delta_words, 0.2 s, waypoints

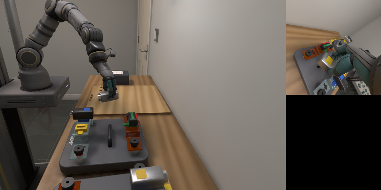R -114 252 578, 0 100 1, 54 0 -84, 30, tips 13 17 104, 20 60 105, 5 60 105. Base. Camera 424, 2 40 92, 100 -5 0

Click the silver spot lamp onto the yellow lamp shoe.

R left 41 up 6 near 77 cw 15 close 15t502522494i499488497m500489496 B500500500
